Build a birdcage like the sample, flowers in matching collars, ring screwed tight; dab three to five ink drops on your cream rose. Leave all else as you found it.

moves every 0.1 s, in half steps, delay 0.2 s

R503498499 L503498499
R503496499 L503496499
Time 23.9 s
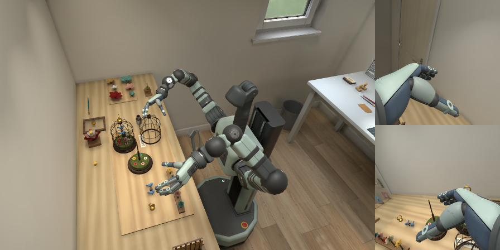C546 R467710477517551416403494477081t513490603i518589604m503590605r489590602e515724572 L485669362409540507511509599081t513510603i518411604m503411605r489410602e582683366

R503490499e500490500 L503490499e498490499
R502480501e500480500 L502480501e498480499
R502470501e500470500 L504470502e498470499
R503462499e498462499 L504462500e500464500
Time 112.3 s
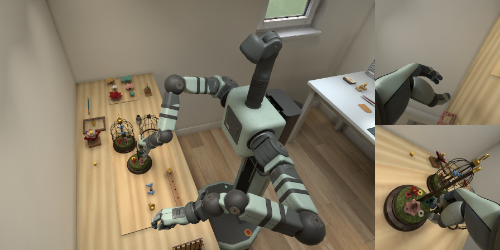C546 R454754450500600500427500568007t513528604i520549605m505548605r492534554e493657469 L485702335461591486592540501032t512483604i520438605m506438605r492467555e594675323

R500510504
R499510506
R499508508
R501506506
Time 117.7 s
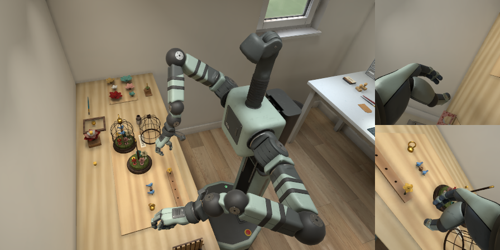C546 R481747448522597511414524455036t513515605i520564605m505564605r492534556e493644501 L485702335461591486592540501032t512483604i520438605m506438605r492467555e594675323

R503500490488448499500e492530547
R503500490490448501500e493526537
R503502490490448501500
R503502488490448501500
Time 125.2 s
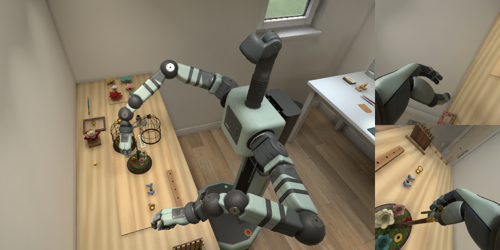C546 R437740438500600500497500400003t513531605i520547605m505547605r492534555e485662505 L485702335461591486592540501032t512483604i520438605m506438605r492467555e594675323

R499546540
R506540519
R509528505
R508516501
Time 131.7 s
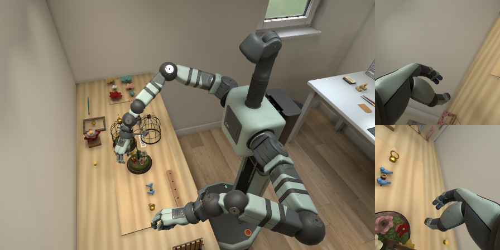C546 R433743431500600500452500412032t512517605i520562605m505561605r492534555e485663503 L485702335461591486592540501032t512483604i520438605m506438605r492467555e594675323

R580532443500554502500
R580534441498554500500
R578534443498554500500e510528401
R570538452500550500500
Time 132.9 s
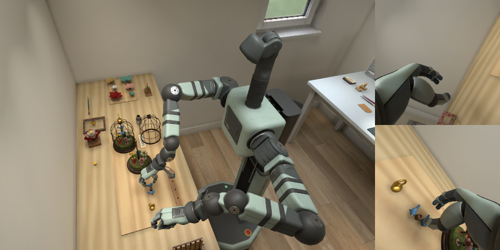C546 R463758408499600500405500470032t512517605i520562605m505561605r492534555e489669469 L485702335461591485592540500032t512483604i520438605m506438605r492467555e593675323

R502498500
hold
hold
hold
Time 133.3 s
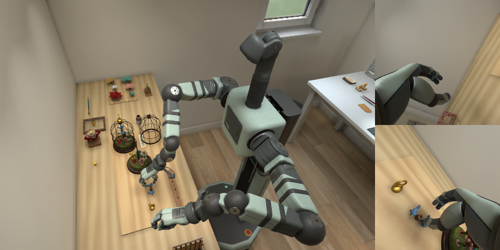C546 R464758408499600500405500470032t512517605i520562605m505561605r492534555e489669468 L485702335461591486592540501032t512483604i520438605m506438605r492467555e594675323

hold
R505516505
R509534505498502498500
R509548505
R507552505
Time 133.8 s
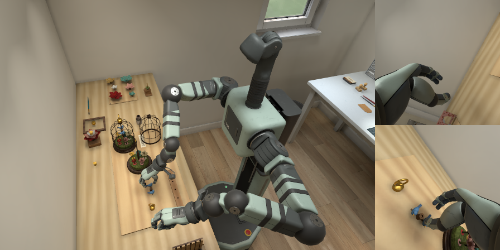C546 R464761408500600500405500470032t512517605i520562605m505561605r492534555e489670468 L485702335461591486592540501032t512483604i520438605m506438605r492467555e594675323

R505540505
R501524504
R502510502
hold
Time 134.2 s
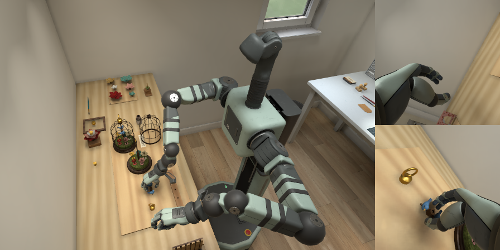C546 R465770408501600500404501470032t512517605i520562605m505561605r492534555e489677467 L485702335461591486592540501032t512483604i520438605m506438605r492467555e594675323

hold
Rt500502500i500499500m500498500
Rt500505500i500496500m500495500
Rt500505500i500496500m500495500
Rt500505500i500496500m500495500
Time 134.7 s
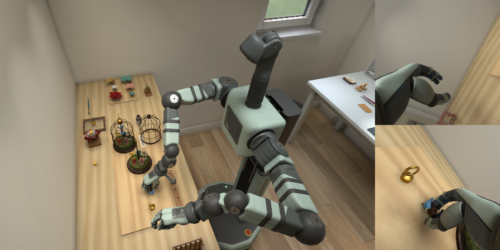C546 R465771408500600500404500470030t512518605i520561605m505560605r492534555e489678466 L485702335461591486592540501032t512483604i520438605m506438605r492467555e594675323

Rt500505500i500496500m500495500
Rt500505500i500496500m500495500
Rt500505500i500496500m500495500
Rt500505500i500495500m500495500
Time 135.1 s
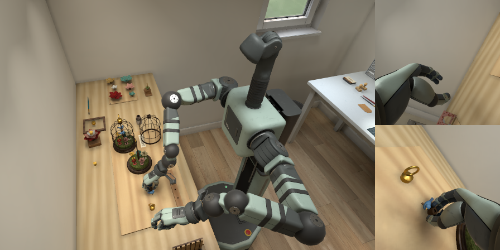C546 R465771408500600500404500470018t513524605i520556605m505553605r492534555e489678466 L485702335461591486592540501032t512483604i520438605m506438605r492467555e594675323

Rt500505500i500495500m500499500
Rt500505500i500495500
Rt500503499i500499500m500497499
Rt500504498i499499499m500495498r500500499
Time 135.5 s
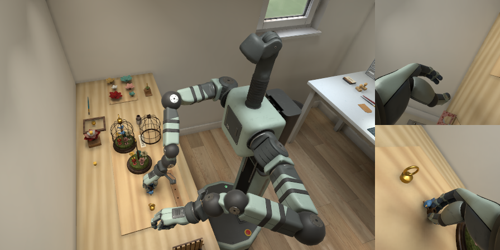C546 R465771408500600500404500470009t513529605i520551606m505551606r492534555e489678466 L485702335461591486592540501032t512483604i520438605m506438605r492467555e594675323

Rr500500498
R502494502i499498499
R502486502m500497499r500500498
R502472502
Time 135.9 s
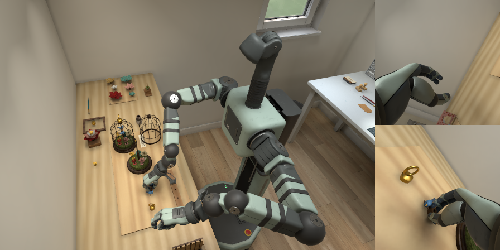C546 R465771408500600500404500470008t513530604i520552605m505550606r492534554e489678466 L485702335461591486592540501032t512483604i520438605m506438605r492467555e594675323

R502464502
R502466502r499501499
R501476504
R502488502
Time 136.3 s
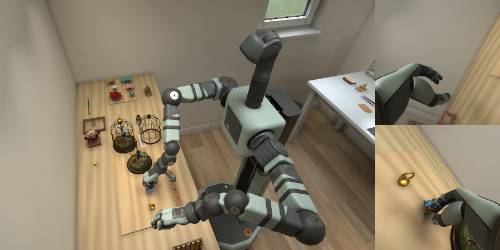C546 R465765408500600500404500470008t513530604i520551605m505550606r492534552e489674467 L485702335461591486592540501032t512483604i520438605m506438605r492467555e594675323

R500494502
hold
hold
hold
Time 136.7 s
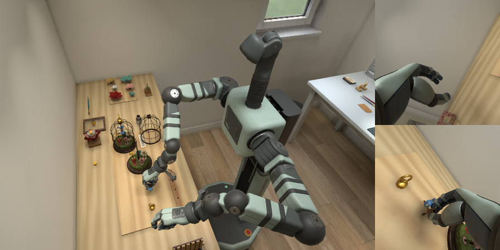C546 R465763408500600500405500470008t513529604i520551605m505550606r491535551e489672468 L485702335461591486592540501032t512483604i520438605m506438605r492467555e594675323

hold
R501500504
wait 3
R499472524e491488525
R495446544e488462549
R489432553500498500500e491448557
R485426555e497444560
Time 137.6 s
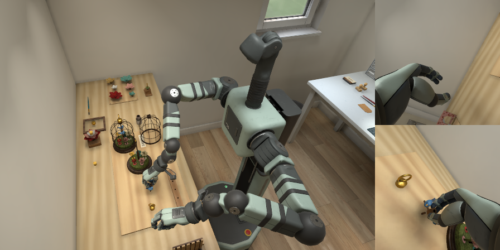C546 R465761410500600500404500470008t513529604i520551605m505550606r491535551e488671470 L485702334461591486592540501032t512483604i520438605m506438605r492467555e594675323

R481422552e500448563
R481422552
R481422552
R479424554
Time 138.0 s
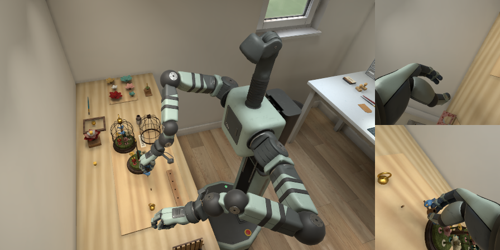C546 R461746421500600500405500469008t513529604i520551605m505550606r491535551e487659483 L485702335461591486592540500032t512483604i520438605m506438605r492467555e594675323

R477428556
R473434559
R464442562
R460450564e510494568
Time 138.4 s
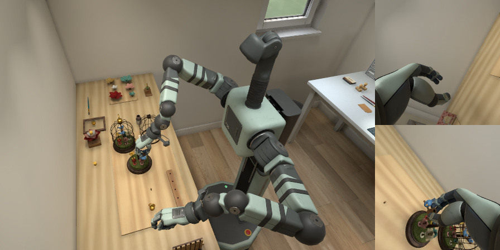C546 R456729432500600500405500469008t513529604i520551605m505550606r491535551e490649498 L485702335461591486592540501032t512483604i520438605m506438605r492467555e594675323

R460464560500498500500
R468478550
R482496530
R495510511
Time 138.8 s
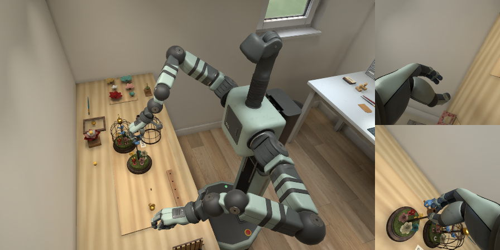C546 R448719445500600500405500469008t513529604i520551605m505550606r491535551e493646513 L485702335461591486592540500032t512483604i520438605m506438605r492467555e594675323

R502510500
R502504500
hold
hold
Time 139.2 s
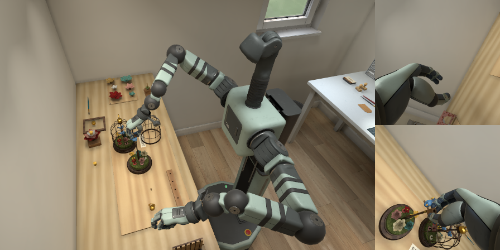C546 R445719449500600500405500469008t513529604i520551605m505550606r491535551e493647516 L485702335461591486592540501032t512483604i520438605m506438605r492467555e594675323

R502502502
R500506500
R498508500
R500510500
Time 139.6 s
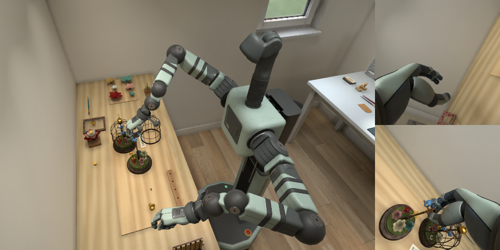C546 R445720449500600500405500469008t513529604i520551605m505550606r491535551e493648515 L485702335461591486592540501032t512483604i520438605m506438605r492467555e594675323

R502516502
R504522502
R503534504
R503546504498500498500
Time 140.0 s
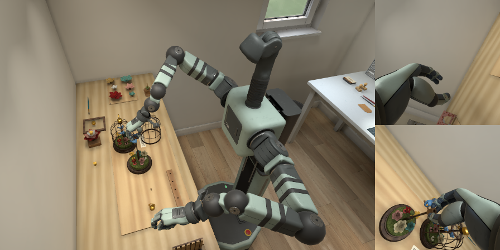C546 R445722448500600500405500469008t513529604i520551605m505550606r491535551e492649515 L485702335461591486592540501032t512483604i520438605m506438605r492467555e594675323

R501548504494500497500
R501544506488500497500
R501536508481500494500
R501532508473500493500
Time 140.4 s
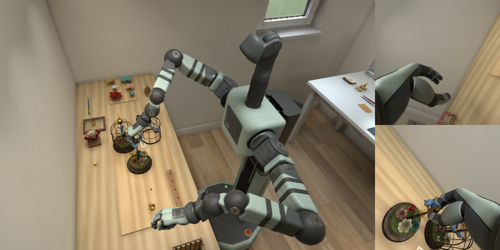C546 R445731448501600498405501468008t513530604i520552605m505550606r491535551e490653515 L485702335461591486592540501032t512483604i520438605m506438605r492467555e594675323

R501530508471500490500
R501528508471500490500
R501526508473500493500
R503522506479500493500e506542535
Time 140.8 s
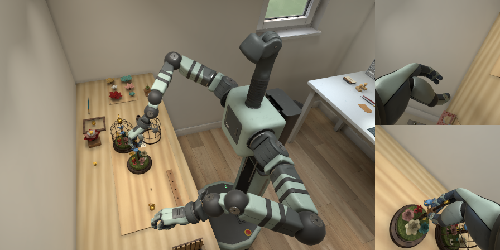C546 R445739449507598481405501468008t513530604i520552605m505550606r491535551e490661524 L485702335461591486592540501032t512483604i520438605m506438605r492467555e594675323

R503516504486500496500
R504512502
hold
hold
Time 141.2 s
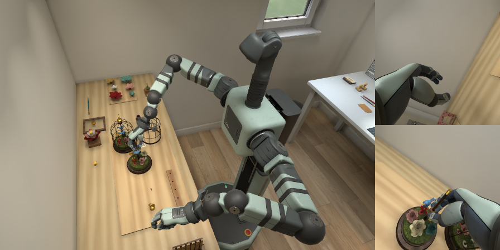C546 R445743449511593466405500468009t513530604i520553606m505550606r491535551e491669531 L485702335461591486592540501032t512483604i520438605m506438605r492467555e594675323

hold
hold
Rt500501500i500498500m500498500
Rt499500500i500499500m500500501
Rt500499500i500501500m500501500
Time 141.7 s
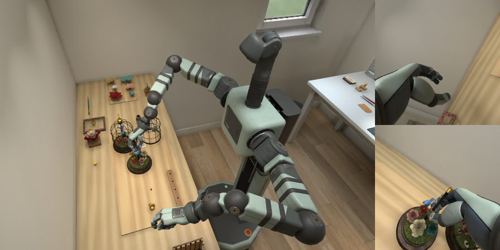C546 R445744449511593466405500468009t513530604i520553606m505550606r491535551e491670532 L485702335461591486592540501032t512483604i520438605m506438605r492467555e594675323

hold
Rt500498500i500501500m500501499
Ri500501500m500502500
Rt500495500i499505500m500506500
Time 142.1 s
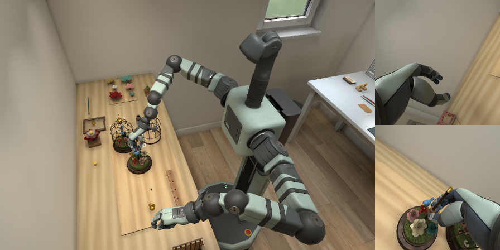C546 R445744449511593466405500468011t513529604i520554606m505551606r491535551e491670532 L485702335461591486592540501032t512483604i520438605m506438605r492467555e594675323

Rt500493500i499506499m500508499r500500502
Ri500504499m500505499r500499503
Rt500496500i501500500m500502500
Rr500500502
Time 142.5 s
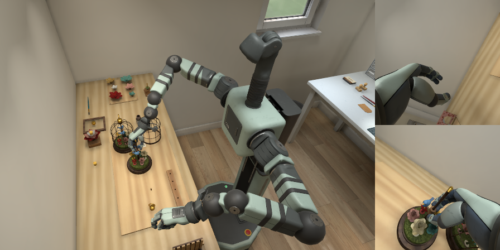C546 R445744449511593466405500468020t513525604i519559606m506556605r491535552e491670532 L485702335461591486592540501032t512483604i520438605m506438605r492467555e594675323

Ri500498500
R502496502
R499490506
R499478510
R498464514
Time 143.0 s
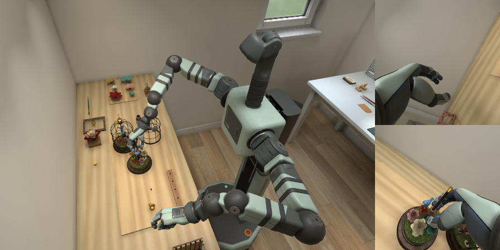C546 R445744449511593466405500468025t512521604i520558605m506558605r491534555e491670532 L485702335461591486592540501032t512483604i520438605m506438605r492467555e594675323

R496450516
R494438519
R493434527500500504500t500496500i500504500m500503500
R491438541499498510500t500493500i500506500m500506500
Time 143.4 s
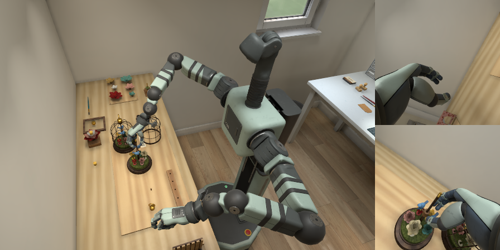C546 R444737451511593466405500468025t512521604i520558605m506558605r491534555e493667534 L485702335461591486592540500032t512483604i520438605m506438605r492467555e594675323

R485454559499494522500i500506500
R478476578498490536500i500503500
R483490587497484542500
R496494584499480540500
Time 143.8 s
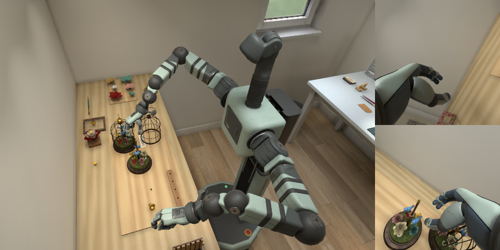C546 R441725460504594465406491466035t512516604i520563605m506563605r491534555e500663542 L485702335461591486592540501032t512483604i520438605m506438605r492467555e594675323

R515494570506472531500
R538494549514462520500
R542492533519454512500
R533494526519452506500
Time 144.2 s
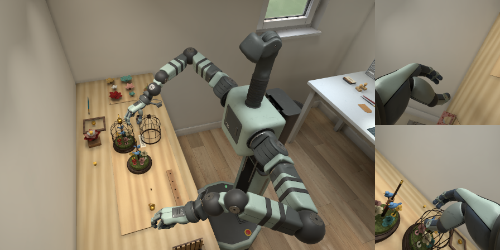C546 R439723477483592465418467453038t512514604i520564605m506564605r491534555e514674558 L485702335461591485592540500032t512483604i520438605m506438605r492467555e594675323

R521496525518452502500
R517496524516450500500
R517494524516450500500
R517492524516452500500e476480481
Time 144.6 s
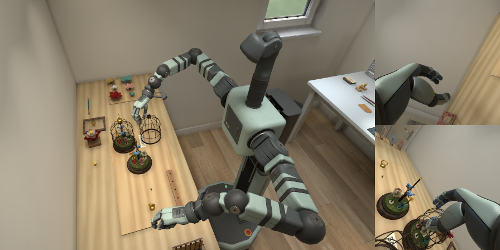C546 R446722484488595472442470424038t512514604i520564605m506564605r491534555e518675562 L485702335461591485592540501032t512483604i520438605m506438605r492467555e594675323

R517494524518452502500
R519496523518450502500
R517494522516450500500
R517494524516450500500
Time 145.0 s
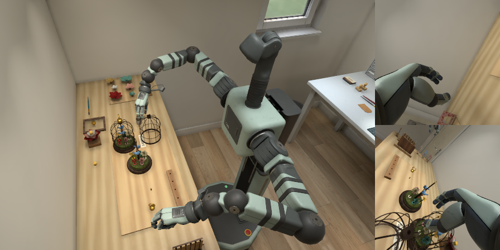C546 R450721490496598481475481405038t512514604i520564605m506564605r491534555e514671558 L485702335461591485592540501032t512483604i520438605m506438605r492467555e594675323

R517492522516452502500
R517492522516454502500
R516496518514462500500
R513496512510474501500
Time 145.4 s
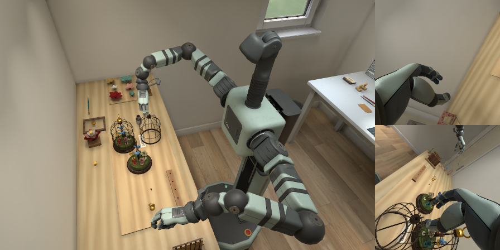C546 R453720495500600493511493401038t512514604i520564605m506564605r491534555e508661551 L485702335461591485592540501032t512483604i520438605m506438605r492467555e594675323

R507498507506486501500
hold
hold
hold
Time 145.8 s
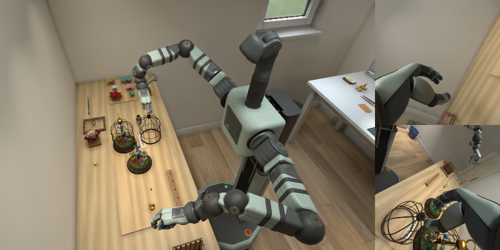C546 R456719498500600500532500405038t512514604i520564605m506564605r491534555e505655544 L485702335461591486592540501032t512483604i520438605m506438605r492467555e594675323

hold
hold
R504500499
hold
hold
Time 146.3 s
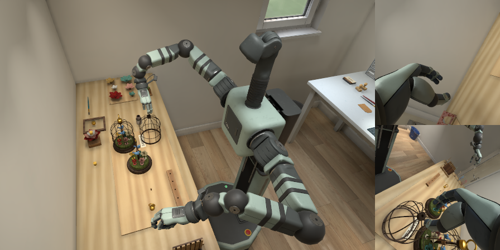C546 R456720498501600501532500405038t512514604i520564605m506564605r491534555e505655544 L485702335461591485592540501032t512483604i520438605m506438605r492467555e594675323

R502498500
hold
R502500500
R500516502
R498534504498500502500
R500544504
